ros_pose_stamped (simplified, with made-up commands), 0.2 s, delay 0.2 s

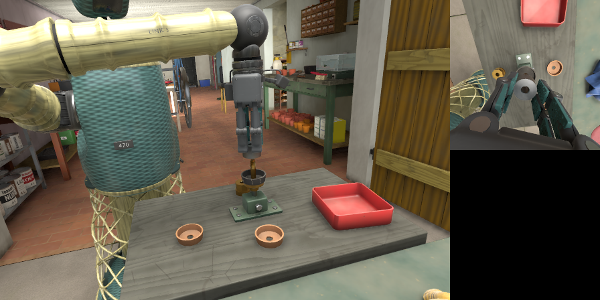R 580 303 183, 0 -1 -100, 88 -47 1, 39. Camera 1110 90 362, -91 26 -33, 30 95 -8
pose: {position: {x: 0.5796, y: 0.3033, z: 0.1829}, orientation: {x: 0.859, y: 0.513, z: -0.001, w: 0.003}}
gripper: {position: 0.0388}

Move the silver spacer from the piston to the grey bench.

pose: {position: {x: 0.5298, y: 0.2660, z: 0.1713}, orientation: {x: 0.859, y: 0.512, z: 0.000, w: 0.003}}
gripper: {position: 0.0331}
